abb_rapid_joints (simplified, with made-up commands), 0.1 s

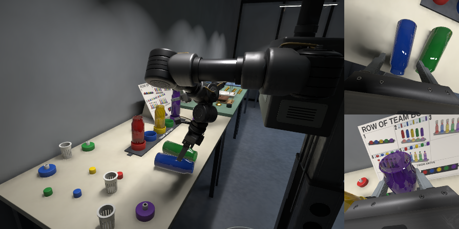R joints 69 64 -107 100 18 -41 -91, 653 -459 170, 92 -9 -38, -10 -99 0, 65. L joints 89 4 -120 126 -79 -36 37, 411 101 98, 37 1 -93, 3 -100 0, 84. Torso joints 801. Base. Camera 219 799 537, 32 -88 -34, -93 -35 4
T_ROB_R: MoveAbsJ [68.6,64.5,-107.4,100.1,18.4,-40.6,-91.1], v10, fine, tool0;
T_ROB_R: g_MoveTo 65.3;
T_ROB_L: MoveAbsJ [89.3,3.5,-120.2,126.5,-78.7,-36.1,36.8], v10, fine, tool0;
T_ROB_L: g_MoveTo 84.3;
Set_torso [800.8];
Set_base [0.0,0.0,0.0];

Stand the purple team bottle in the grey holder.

T_ROB_R: MoveAbsJ [68.3,64.1,-107.5,99.7,19.1,-40.5,-91.4], v20, fine, tool0;
T_ROB_R: g_MoveTo 48.3;
